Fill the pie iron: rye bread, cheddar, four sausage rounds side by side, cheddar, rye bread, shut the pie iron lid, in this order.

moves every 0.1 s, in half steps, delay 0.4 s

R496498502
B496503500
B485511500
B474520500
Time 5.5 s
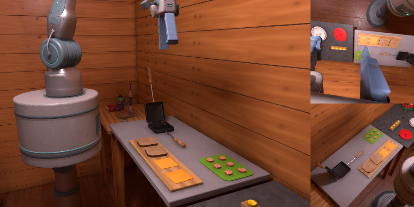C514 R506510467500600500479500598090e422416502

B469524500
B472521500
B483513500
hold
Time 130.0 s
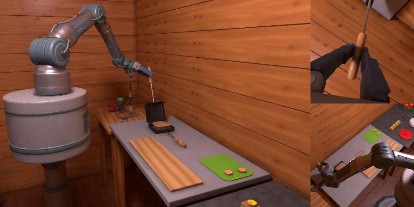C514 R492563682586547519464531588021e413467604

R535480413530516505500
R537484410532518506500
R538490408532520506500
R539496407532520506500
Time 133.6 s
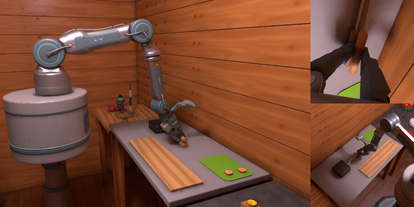C514 R537635577550579535573439531021e479493547

R499504497502502501500
hold
hold
R498498499500500500500
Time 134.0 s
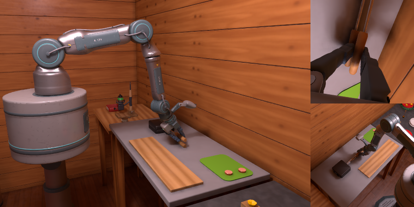C514 R537635577550579536574440531021e479493547

hold
hold
hold
hold
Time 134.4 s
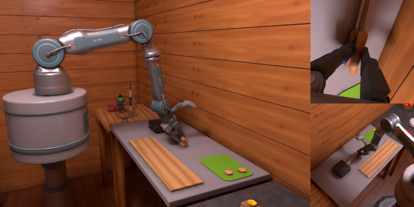C514 R537635577550579536574440531021e479493547

hold
hold
hold
R498496499500500500515
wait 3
R498498499500500500506
R495486497
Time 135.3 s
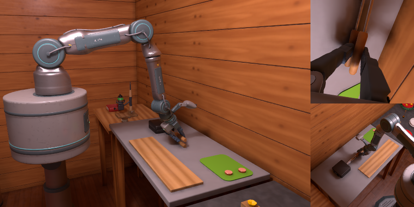C514 R537635577549579536574440531036e479493547

R493466493503502499512
R485442486
R473422479500500500506
R459412475
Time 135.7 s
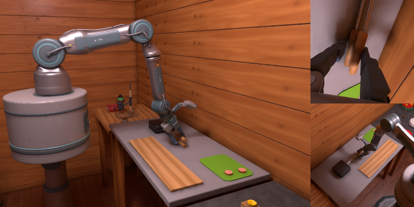C514 R537634577549579536574440531042e479492546

R448412474
R440420475
R437426473
R444438477
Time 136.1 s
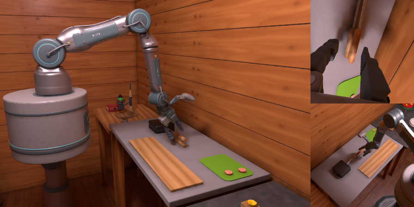C514 R531619573550579536574440530060e475477543

R457452482
R473472490
R489488495
R496496500
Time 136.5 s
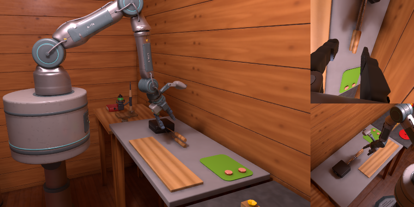C514 R519604567550579536574439530060e467460539

hold
hold
hold
hold
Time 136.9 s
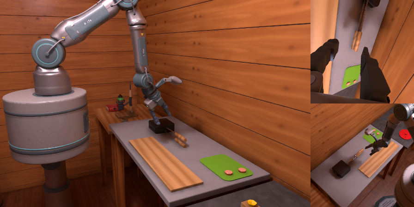C514 R516600566550579536574440530060e464456538

R497498501
hold
hold
hold
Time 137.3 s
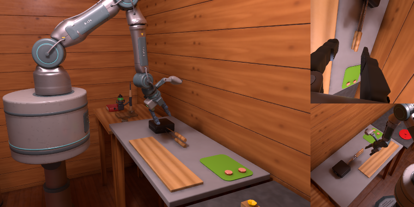C514 R515600566550579536574440530060e464456538

hold
hold
hold
hold
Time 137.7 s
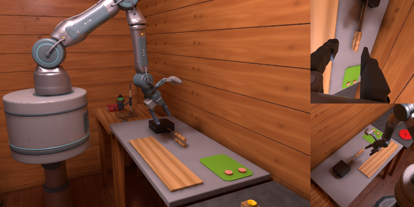C514 R515600566550579536574440530060e464456539

done
